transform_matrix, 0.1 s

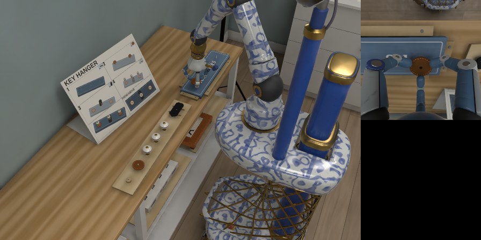R 428 -174 46, 1 0 -100, 50 87 0, 40, tips 0 -28 132, 24 14 132, -24 13 132. Base. Camera -153 1157 1265, 31 -63 -71, -89 -45 1
matrix: -0.867 0.498 0.014 0.428 0.498 0.867 -0.002 -0.174 -0.013 0.005 -1.000 0.046; gripper: 0.040; thumb: 0.000 -0.028 0.132; index: 0.024 0.014 0.132; middle: -0.024 0.013 0.132
base: 0.000 0.000 0.000

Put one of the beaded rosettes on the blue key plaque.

matrix: -0.867 0.498 0.014 0.429 0.498 0.867 -0.002 -0.172 -0.013 0.005 -1.000 0.043; gripper: 0.025; thumb: 0.000 -0.020 0.128; index: 0.015 0.007 0.127; middle: -0.015 0.009 0.127
